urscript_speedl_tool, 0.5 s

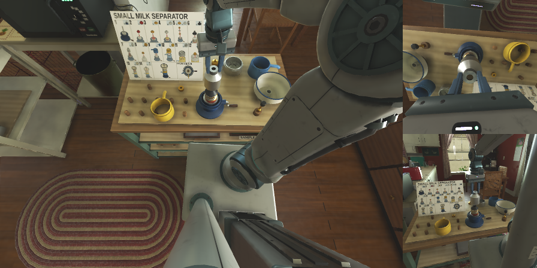R 45 404 415, 1 100 0, -99 1 -15, 32. Base. Head 3 69. Camera 678, 0 93 36, 100 0 0

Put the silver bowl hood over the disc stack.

speedl(in_tool([-0.001, 0.002, 0.132, 0.00, 0.00, 0.00]), a=5)
rq_move(203)
set_base([0.000, 0.000, 0.000])
set_head([0.00, 0.00])
